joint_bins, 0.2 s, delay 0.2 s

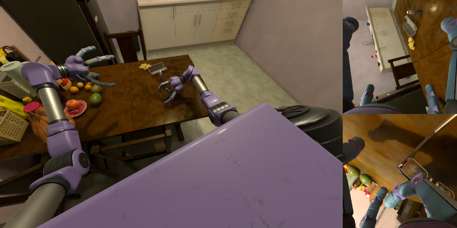R joints 31 21 54 -146 96 -24, 703 -315 33, 28 65 -71, -92 39 0, 173, tips 0 -98 179, -24 0 130, 0 95 179, -55 0 179. L joints 43 -2 72 82 -93 17, 803 25 331, 41 -81 -41, -76 -6 -64, 195, tips 0 110 179, 110 0 179, 0 -110 179, -110 0 179. Camera 82 -34 757, 48 -26 -84, -48 -88 0

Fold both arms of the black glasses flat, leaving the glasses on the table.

122 132 139 128 139 122 225 128 128 128 128 128 128 128 128 128 128 128 128 128 128 128 128 128 128 255 128 128 128 128 128 128 128 128 128 128 128 128
